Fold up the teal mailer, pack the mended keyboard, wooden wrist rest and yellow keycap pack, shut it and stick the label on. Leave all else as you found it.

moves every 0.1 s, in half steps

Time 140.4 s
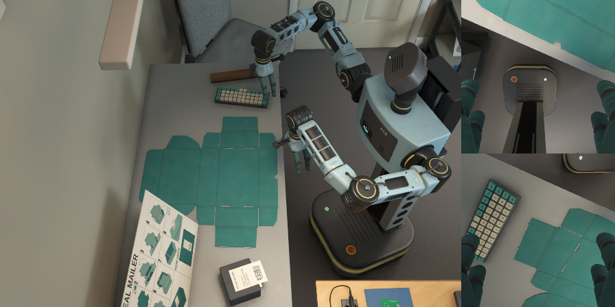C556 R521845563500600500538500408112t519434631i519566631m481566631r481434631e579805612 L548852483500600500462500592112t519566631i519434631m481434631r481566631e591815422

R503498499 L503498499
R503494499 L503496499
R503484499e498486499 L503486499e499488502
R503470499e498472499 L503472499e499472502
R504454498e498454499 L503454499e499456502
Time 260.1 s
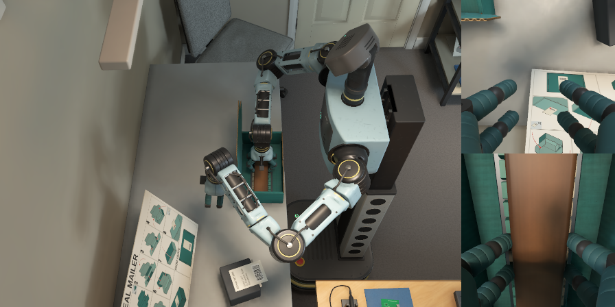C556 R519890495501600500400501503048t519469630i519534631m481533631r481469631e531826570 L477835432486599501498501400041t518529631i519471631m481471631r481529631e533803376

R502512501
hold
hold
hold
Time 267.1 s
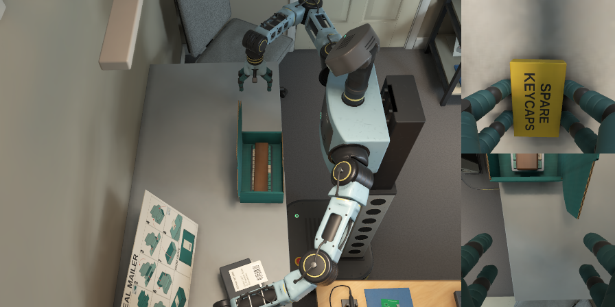C556 R514834553500600500400500503090t519447631i519553631m481553631r481448631e566792608 L488898341500600500518500402045t518530632i519468632m481468632r481530631e554812364

L502494501t500498499i500505499m500503499r500498499
L502484501t500495498i500510498m500509498r500493498
L502468501t500491497i500515496m500514496r500488496
L503444499m500513497r500487497
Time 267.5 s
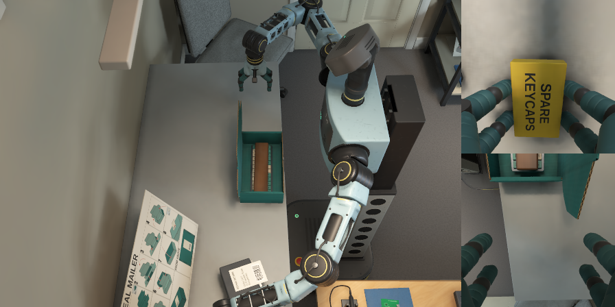C556 R514834553500600500400500503090t519447631i519553631m481553631r481448631e566792608 L488896341500600500518500402044t518530631i519469631m481469631r481530631e555811363

L502426501i500514497
L503424499
L503436502
L502458501
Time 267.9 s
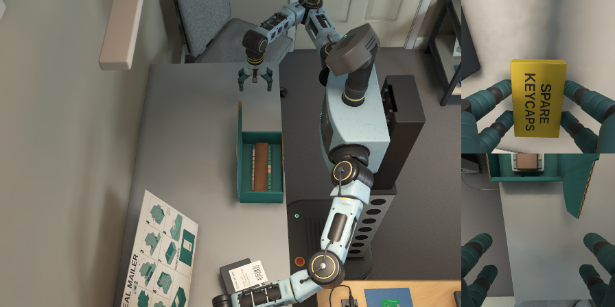C556 R514834553500600500400500503090t519447631i519553631m481553631r481448631e566792608 L488885341500600500518500402044t518530630i519469631m481469631r481529631e558807361

L502478501
hold
hold
hold
L506482509500492500500
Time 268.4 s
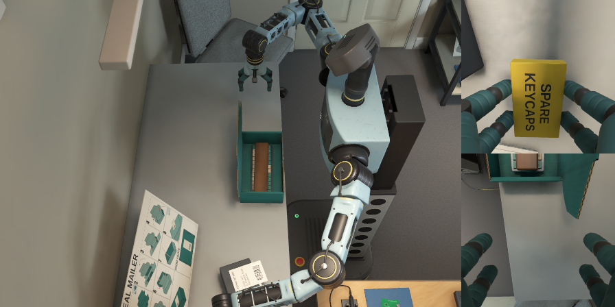C556 R514834553500600500400500503090t519447631i519553631m481553631r481448631e566792608 L488883341500600500518500402044t518530630i519469631m481469631r481529631e559806360

L513466520500482500500
L520446550500470500500
L528438584500460500500
L533442617500458500500
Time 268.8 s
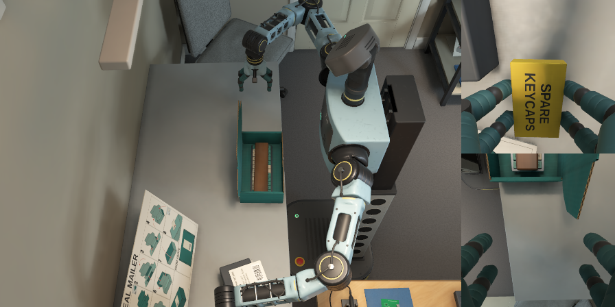C556 R514834553500600500400500503090t519447631i519553631m481553631r481448631e566792608 L490877347499600500531500405044t518530630i519469631m481469631r481529631e563802358

L537454641501458498500
L541468653503462499500
L544476660503464499500
L548482660503466499500
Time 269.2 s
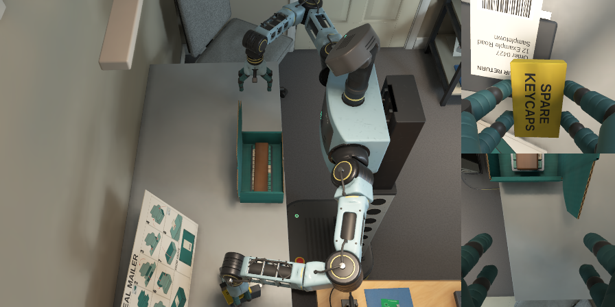C556 R514834553500600500400500503090t519447631i519553631m481553631r481448631e566792608 L495871369499600499550499414044t518530630i519469631m481469631r481529631e569797356

L550486661503468499500
L556490660503468499500
L557494661503468499500
L561494659503466499500
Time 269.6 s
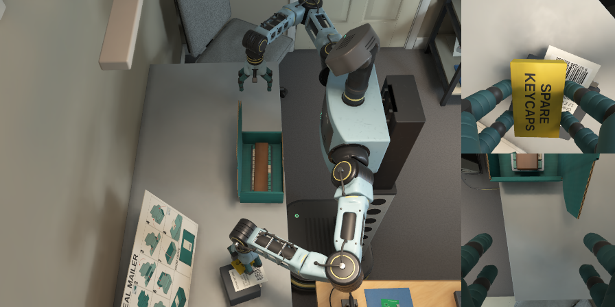C556 R514834553500600500400500503090t519447631i519553631m481553631r481448631e566792608 L503869393499600499565500424044t518530630i519469631m481469631r481529631e568798356

L561496659503466499500e457538516
L562496657503464499500e445548524
L561498656502464501500e431558535
L560498658500464500500e418570548
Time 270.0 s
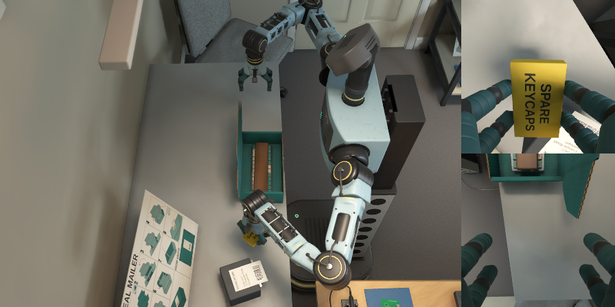C556 R514834553500600500400500503090t519447631i519553631m481553631r481448631e566792608 L512869418500600499578500437044t518530630i519469631m481469631r481529631e560805359

L555500657500462500500
L550500658503460499500
L544504660503460499500
L536506662503458499500
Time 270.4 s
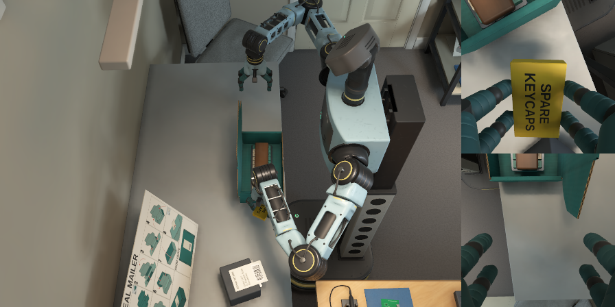C556 R514834553500600500400500503090t519447631i519553631m481553631r481448631e566792608 L520869442500600499589500455044t518530630i519469631m481469631r481529631e546818371

L524506661502456501500
L511510663502456501500e412550648
L498512662502456501500e422530652
L488518655502458501500e438520648
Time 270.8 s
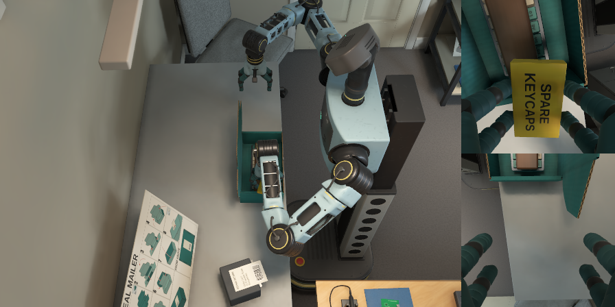C556 R514834553500600500400500503090t519447631i519553631m481553631r481448631e566792608 L522871468500600499597499477044t518530630i519469631m481469631r481529631e532828394

L480526641502462501500
L482544609502470501500
L487562574502480501500
L493568538
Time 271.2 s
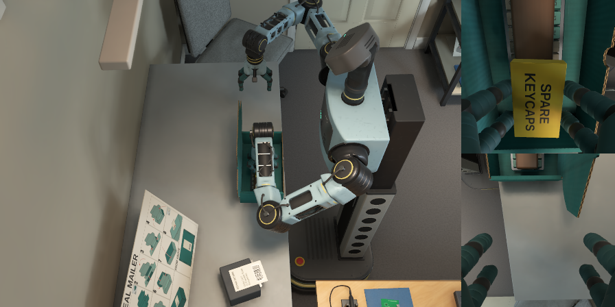C556 R514834553500600500400500503090t519447631i519553631m481553631r481448631e566791608 L519877487501600499600499495044t518530630i519469631m481469631r481529631e527832412

L496564514
L499552502
L499540497
L499526497
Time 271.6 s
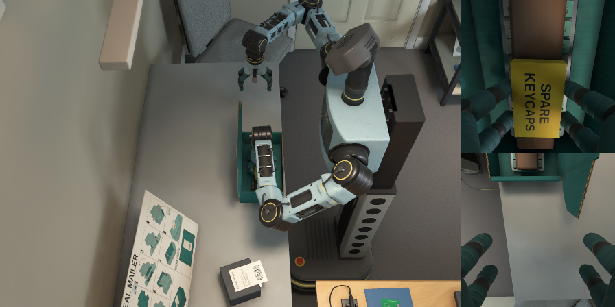C556 R514834553500600500400500503090t519447631i519553631m481553631r481448631e566791608 L519886489500600499600500496044t518530630i519469631m481469631r481529631e529834414

hold
L501508498
hold
hold
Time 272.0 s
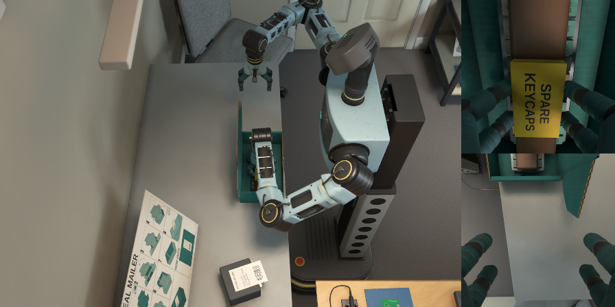C556 R514834553500600500400500503090t519447631i519553631m481553631r481448631e566791608 L518888489500600499600500496044t518530630i519469631m481469631r481529631e530835414

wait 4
L502500497
L503500495
hold
hold
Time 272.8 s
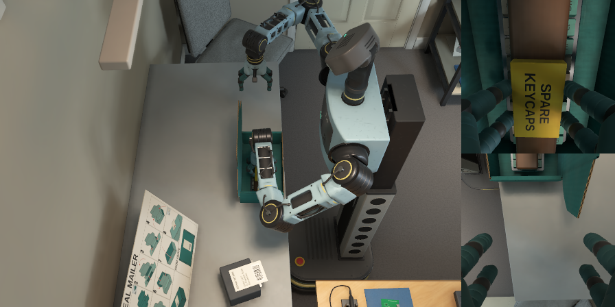C556 R514834553500600500400500503090t519447631i519553631m481553631r481448631e566791608 L519888489500600499600500496044t518530630i519469631m481469631r481529631e530835414

hold
hold
Rt500512500i500487500m500488500r500512500 L501498498t500496500i500507499m500506499r500494499
L501496498t500501500i500501500m500501500r500501500
Rt500512500i500487500m500488500r500512500 L501488498t500502500i500498500m500498500r500502500
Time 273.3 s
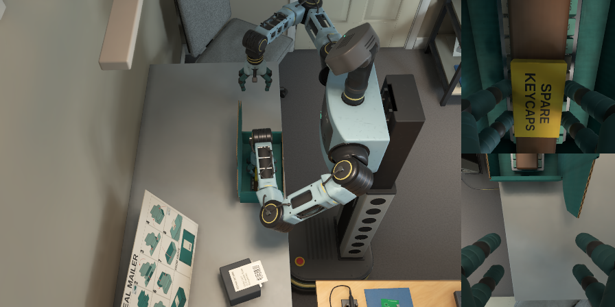C556 R514834553500600500400500503070t519457631i519543631m481544631r481457631e566791608 L518888489500600499600500496047t518531631i519469631m481468631r481531631e530835414

Rt500512500i500488500m500488500r500512500 L501476498t500504500i500496500m500496500r500504500
Rt500512500i500488500m500488500r500512500 L502452497t500507500i500492500m500492500r500508500
Rt500502500i500496500m500496500r500504500 L505432489t500507500
Rt500510498i500484497m500484497r500516497 L511424467i500495500m500496500e488476471
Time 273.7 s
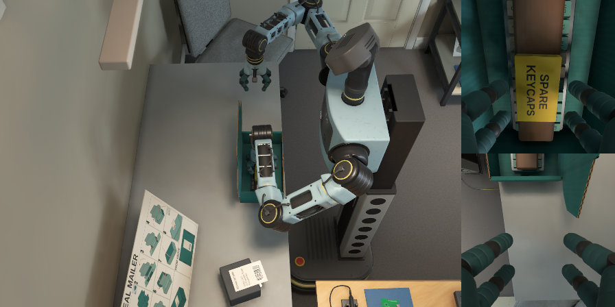C556 R514834553500600500400500503050t519467631i519533631m481534631r481467631e566791608 L519881488500600500600500496060t518538631i519462631m481461631r481538631e529834413

Rt500503500i500496500m500496500r500504500 L519430436t500502500i500498500
Rt500513497i500483496m500483496r500517496 L525446400r500501500
Rt500499501i500503501m500502501r500498501 L530460373
L525464355497506501500
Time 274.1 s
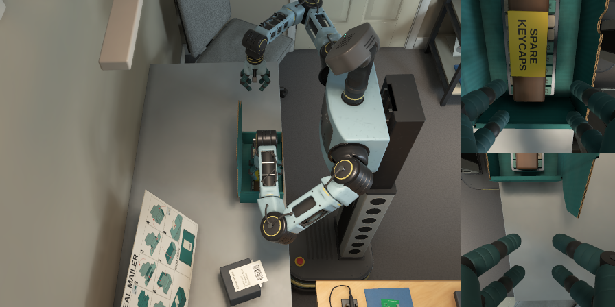C556 R514834553500600500400500503033t519474630i519523630m481524630r481477630e566791608 L522872474500600500600500496062t518539631i519461631m481461631r481539631e530830401

L517464348496514500500
L506458348490532501500
L492454351483552504500
Rr500499500 L475448359477574507500
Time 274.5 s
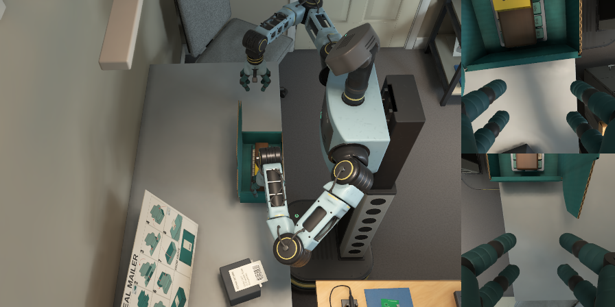C556 R514834553500600500400500503042t519471631i519529631m481529631r481472631e566791608 L522866451498600496598502478062t518539631i519461631m481461631r481539631e538822381

L461444370473590509500
L445442385471600512500
L433442399472606518500
L422444418475608522500
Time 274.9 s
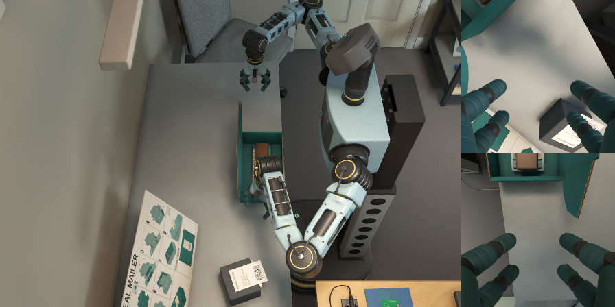C556 R514834553500600500400500503042t519471631i519529631m481529631r481471631e566791608 L513857433485598487573502431062t518539631i519461631m481461631r481539631e544811369

L415446433477608526500
L409448450482608529500
L403448463486606529500
L400450475491606530500
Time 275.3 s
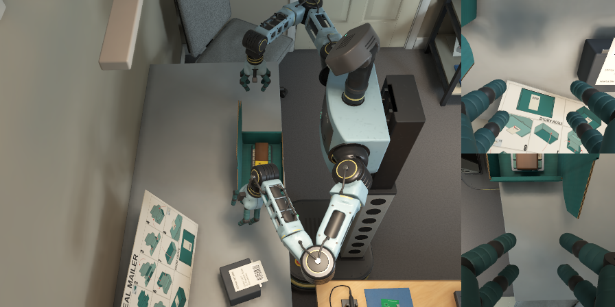C556 R514834553500600500400500503042t519471631i519529631m481529631r481471631e566791608 L498849425465593493523502403062t518539631i519461631m481461631r481539631e552802362

L397452487494604532500
L395454498500602533500
L394456507506602532500
L393458516510600530500
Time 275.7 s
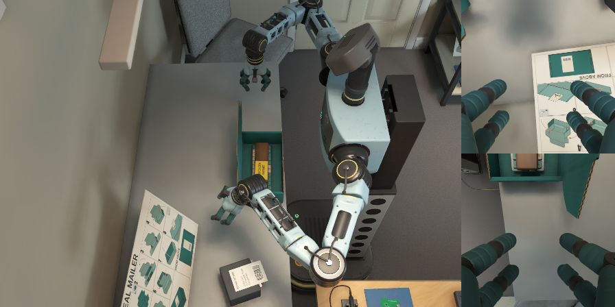C556 R514834553500600500400500503042t519471631i519529631m481529631r481471631e566791608 L482842426454587517468501405062t518539631i519461631m481461631r481539631e558799359

L395460521512598529500e479500508
L398462528516594527500
L404464532520588524500
L422470531519572519500
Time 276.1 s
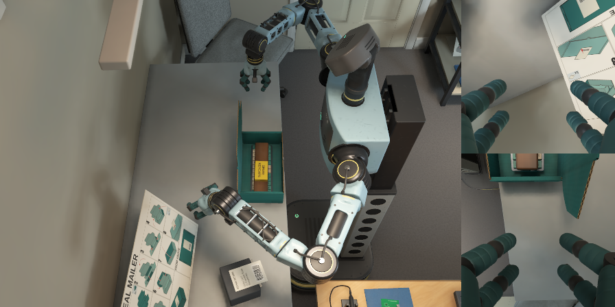C556 R514834553500600500400500503042t519471631i519529631m481529631r481471631e566792608 L466836430459579546426501433062t518539631i519461631m481461631r481539631e553799361

L442478525515556514500
L468486518511534509500
L485492509506518506500
hold
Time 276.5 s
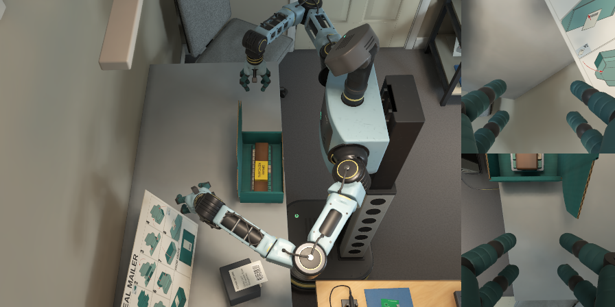C556 R514834553500600500400500503042t519471631i519529631m481529631r481471631e566792608 L460834433466574558414500449062t518539631i519461631m481461631r481539631e546802365

hold
hold
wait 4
R503498499 L503498502
hold
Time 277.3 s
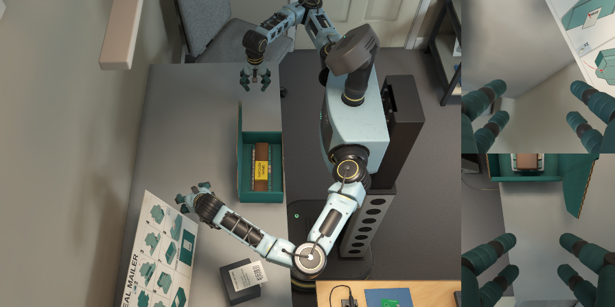C556 R514834553500600500400500503042t519471631i519529631m481529631r481471631e566792608 L460834433466574558414500449062t518539631i519461631m481461631r481539631e546802365

R501498498
hold
L503500499
hold
hold
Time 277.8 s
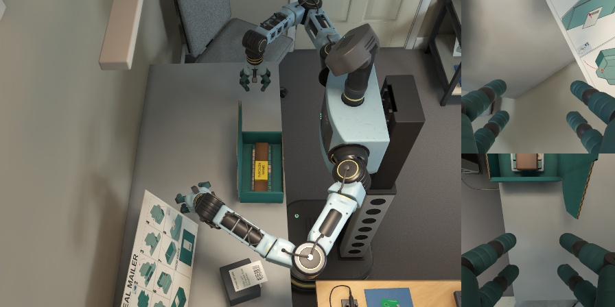C556 R514834553500600500400500503042t519471631i519529631m481529631r481471631e565792608 L460834433466574558414500449062t518539631i519461631m481461631r481539631e546802365

B496500500
B486500500
B472500500
B458500500
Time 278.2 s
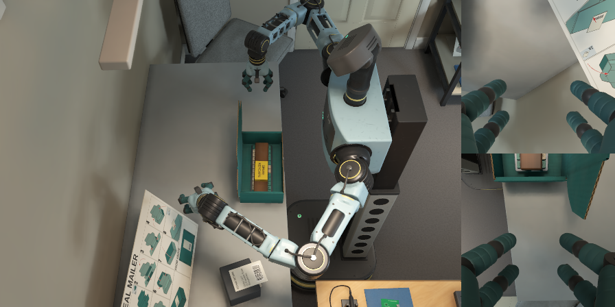C556 R518835553501600500400501503042t519471631i519529631m481529631r481471631e571792608 L464835433466574558414501449062t518539631i519461631m481461631r481539631e552802365

B447500500
B440500501
B439500501
B442499500
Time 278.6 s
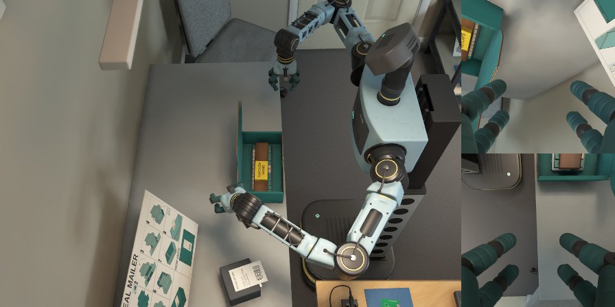C556 R544834552500600500400500503042t519471631i519529631m481529631r481471631e595792608 L491834433465574558414500449062t518539631i519461631m481461631r481539631e576802365

B449499500
B459500500
B473500500
B488500500
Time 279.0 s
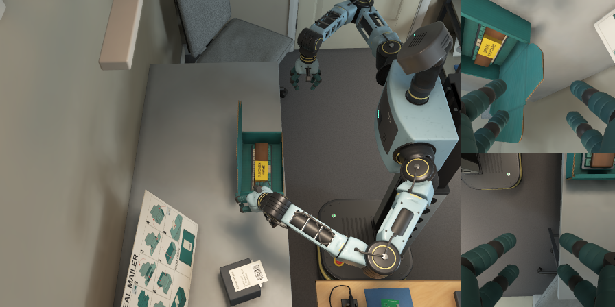C556 R562834552500600500400500503042t519471631i519529631m481529631r481471631e612792607 L509834433465574558414500449062t518539631i519461631m481461631r481539631e593802365

hold
hold
hold
hold
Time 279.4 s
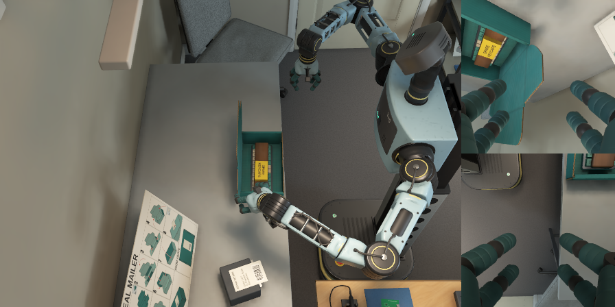C556 R560835552501600500400501503042t519471631i519529631m481529631r481471631e613792607 L507835433466574558414501449062t518539631i519461631m481461631r481539631e594802365

hold
hold
hold
hold
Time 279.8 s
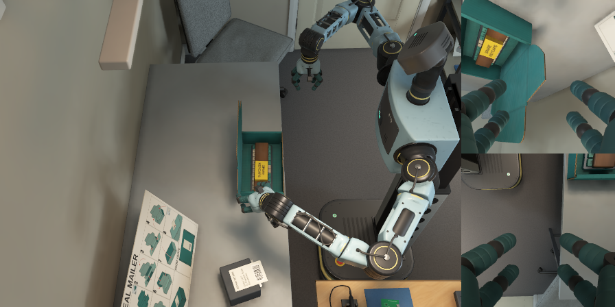C556 R562834552500600500400500503042t519471631i519529631m481529631r481471631e613792607 L508834433466574558414500449062t518539631i519461631m481461631r481539631e594802365

hold
hold
hold
R498496496500486500500 L496512507
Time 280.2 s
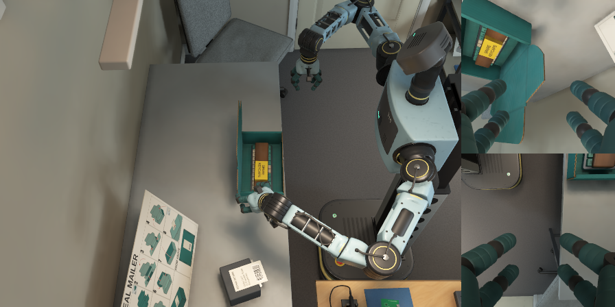C556 R562834552500600500400500503042t519471631i519529631m481529631r481471631e613792607 L508834433466574558414500449062t518539631i519461631m481461631r481539631e594802365

R488494493501468498500 L485532517
R473492483500440496500 L468560532
R458488473501416494500 L456580541
R445484463503396492500 L457580542499498502500
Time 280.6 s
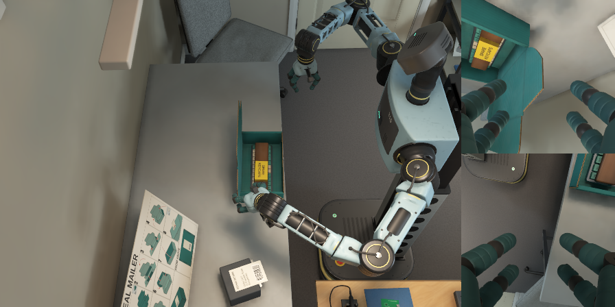C556 R558833550502600501403502478042t519471631i519529631m481529631r481471631e607793606 L504841437466574558414500449062t518539631i519461631m481461631r481539631e590805368

R433480456504386493500 L464568534
R422476447505382492500e390500438 L480542521
R416474438506380494500e391474432
R408470433508378495500e400450423 Le498502503
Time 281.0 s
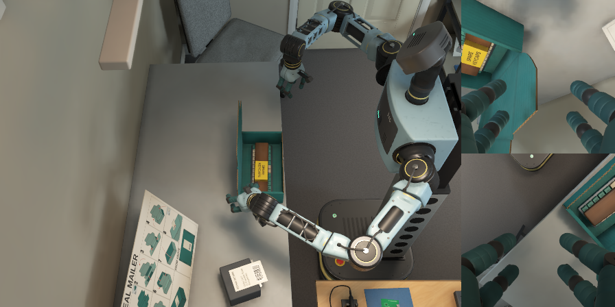C556 R546830543505600505434507425042t519471631i519529631m481529631r481471631e591793597 L499850441465574558414500448062t518539631i519461631m481461631r481539631e586809373

R403468430508378498500e407438416
R400466430510378499500e417432410 L503500499
R399464432511380502500e430440412
R400464433510380504500e441454413
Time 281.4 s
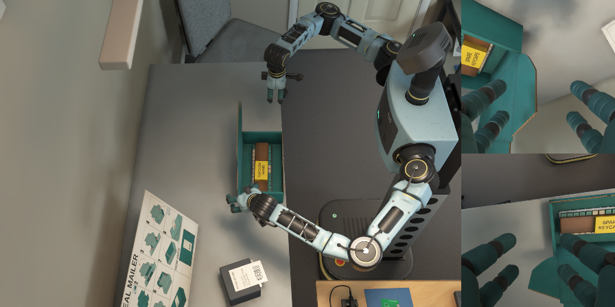C556 R531825532502599512494512401042t519471631i519529631m481529631r481471631e577784584 L499850441465574557414500448062t518539631i519461631m481461631r481539631e586809373

R404464435508380505500e449468416
R411466439507380507500e458476424
R415468444507380507500e467482432
R423472450506380509500e476486445
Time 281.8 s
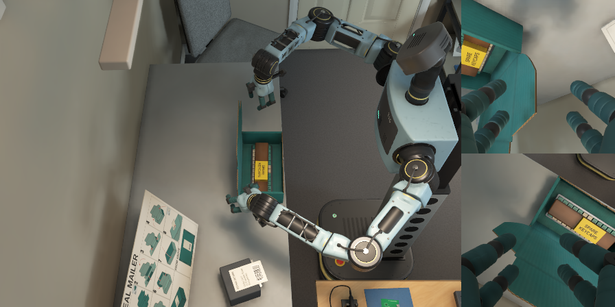C556 R516820522492599514555516418042t519471631i519529631m481529631r481471631e570779572 L499850441465574557414500448062t518539631i519461631m481461631r481539631e586809373

R428476453505380510500e483490456
R437478458504384512500
R442482464503390511500
R453486473503408511500
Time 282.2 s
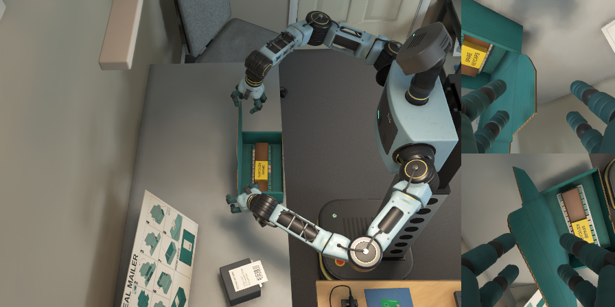C556 R505817515480598508592521466042t519471631i519529631m481529631r481471631e568778565 L499850441465574557414500448062t518539631i519461631m481461631r481539631e586809373

R465490480502430508500
R479494489500456507500
hold
R498498499
